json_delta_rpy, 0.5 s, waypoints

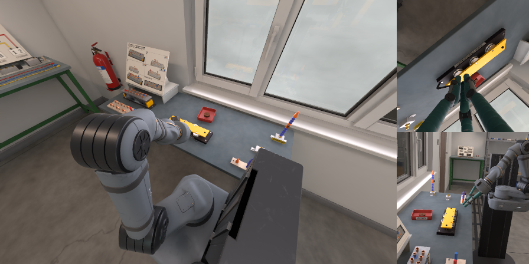R 279 -285 103, 16 -64 -75, 98 18 5, 9. Base. Head -59 49. Camera -20 102 669, 34 -56 -75, -86 -51 0

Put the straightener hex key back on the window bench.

{"arm": {"position": {"x": 32.4, "y": 39.2, "z": -31.9}, "rotation": {"roll": -13.8, "pitch": 22.5, "yaw": 21.1}, "grip": 0.00}}
